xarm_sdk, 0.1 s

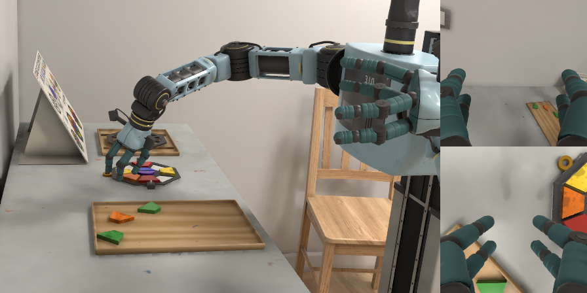R 576 -327 73, 26 -25 -93, -68 -73 0, 46, tips 19 -31 131, 19 31 131, -19 31 131, -19 -32 131. L 371 425 427, 89 -45 -7, -41 -85 34, 112, tips 19 66 131, 19 -66 131, -19 -66 131, -19 66 131. Base. Camera 748 1158 585, -26 -92 -28, -97 25 7
right.set_servo_cartesian([576.2, -326.9, 72.9, 179.8, -21.3, -43.1])
right.set_gripper_position(347)
right.move_thumb(18.5, -31.0, 131.2)
right.move_index(18.6, 30.8, 130.9)
right.move_middle(-18.6, 30.9, 131.3)
right.move_ring(-18.6, -31.5, 131.5)
left.set_servo_cartesian([371.2, 424.6, 426.7, 101.9, -69.6, 51.7])
left.set_gripper_position(850)
left.move_thumb(18.6, 66.1, 131.0)
left.move_index(18.6, -66.1, 131.0)
left.move_middle(-18.6, -66.1, 131.0)
left.move_ring(-18.6, 66.2, 131.0)
base.move(0.0, 0.0, 0.0)

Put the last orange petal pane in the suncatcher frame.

right.set_servo_cartesian([591.3, -257.8, 73.3, 180.1, -21.5, -41.7])
right.set_gripper_position(350)
right.move_thumb(18.5, -31.5, 131.2)
right.move_index(18.6, 31.2, 131.0)
right.move_middle(-18.6, 30.5, 131.7)
left.set_servo_cartesian([371.0, 424.7, 426.7, 101.7, -69.6, 51.9])
base.move(-0.1, -0.1, 0.0)
